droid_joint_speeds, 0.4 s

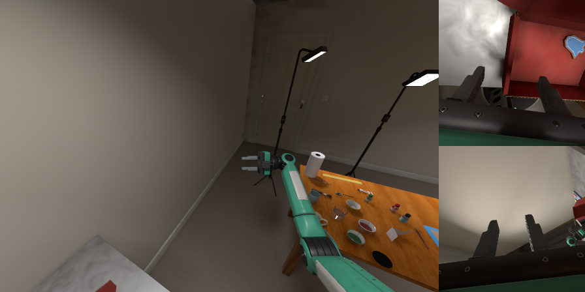R joints 38 15 1 70 102 -92 44, 694 -192 1303, 7 100 0, -43 3 -90, 40. L joints -55 -3 39 131 33 -75 23, 93 441 988, 15 2 -99, 81 -58 11, 79. Torso joints 938. Base. Camera 142 -10 1752, 85 -9 -52, -11 -99 0

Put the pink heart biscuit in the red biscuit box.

[0.00, 0.00, 0.00, 0.00, 0.00, 0.00, 0.00, 0.64, 0.11, 0.09, 0.60, -0.41, 0.49, -0.13, -0.51, 0.29, 0.002, 0.000, 0.000, 0.000]
